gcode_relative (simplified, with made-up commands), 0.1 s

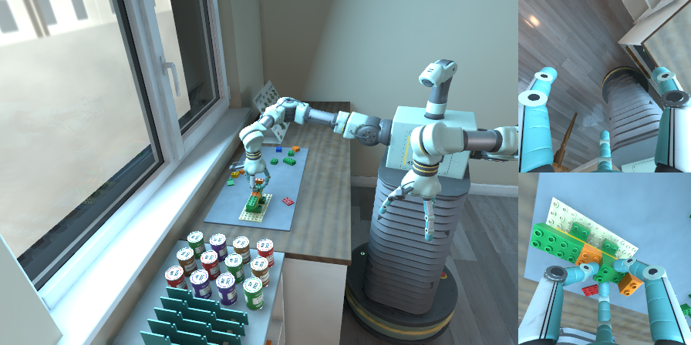R 342 -610 96, -5 -2 -100, -98 -19 6, 26, tips 0 -17 143, 21 11 145, -20 10 145. L 510 -15 241, 0 0 -100, 0 -100 0, 142, tips 0 82 147, 71 -41 147, -71 -41 147. Base. Camera 1325 -52 841, -75 -41 -51, -44 89 -7

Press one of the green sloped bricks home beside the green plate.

T1 G91 G1 X0.0 Y-0.9 Z3.3 A0.0 B0.0 C0.0 S11.1
T1 M100 (thumb) 0.0 -3.0 1.7
T1 M100 (index) 6.2 3.2 4.9
T1 M100 (middle) -7.2 3.2 4.8
